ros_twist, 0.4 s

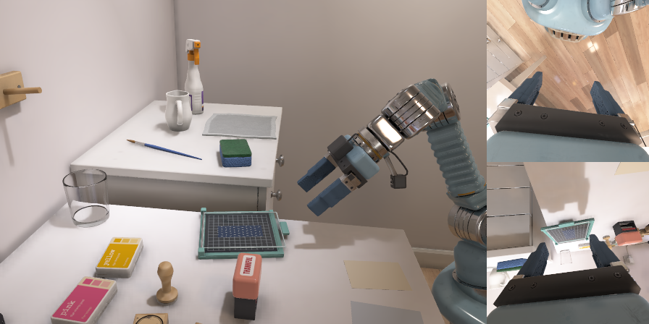R 598 -323 836, 59 -39 -71, 56 83 0, 80. L 309 32 905, 0 0 -100, 0 100 0, 94. Camera 1093 100 1179, -57 -72 -40, -79 61 2

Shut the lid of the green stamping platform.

right_twist: {linear: {x: -0.043, y: 0.029, z: 0.062}, angular: {x: 0.00, y: 0.00, z: 0.00}}
right_gripper: {position: 0.080}
left_twist: {linear: {x: 0.000, y: 0.000, z: 0.000}, angular: {x: 0.00, y: 0.00, z: 0.00}}
left_gripper: {position: 0.094}
